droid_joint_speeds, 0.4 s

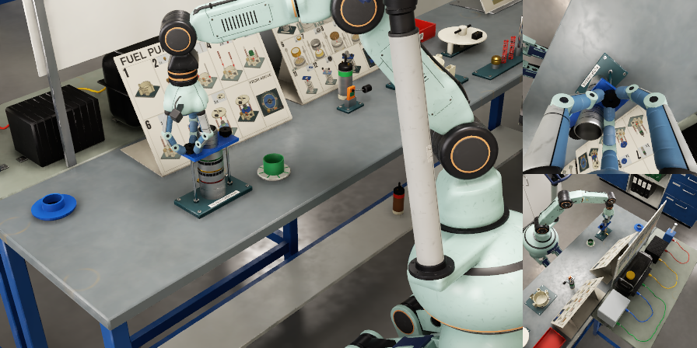R joints -49 23 72 -9 78 40, 373 396 154, 0 0 -100, 99 17 0, 19, tips 0 -17 145, 18 7 146, -14 7 145. Torso joints 144. Base. Camera -765 1224 910, 64 -57 -51, -69 -72 -5

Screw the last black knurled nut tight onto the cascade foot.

[0.00, 0.00, 0.00, 0.00, 0.00, 0.00, 0.81, -0.003, -0.069, 0.036, 0.103, 0.021, 0.061, -0.064, 0.061, 0.051, 0.000, 0.000, 0.000, 0.000]
